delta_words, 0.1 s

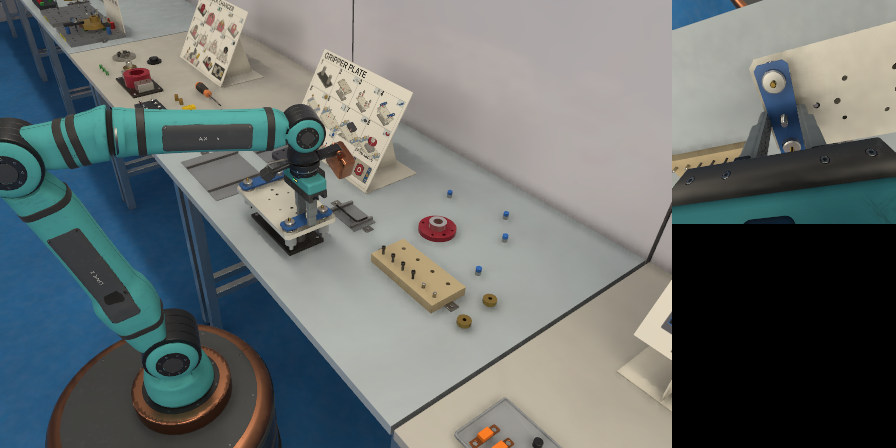R -73 746 1041, 0 100 0, -56 0 83, 35. Base. Camera 1700, 0 59 80, 100 1 0

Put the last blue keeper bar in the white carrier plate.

R down 3 close 35 B500500500
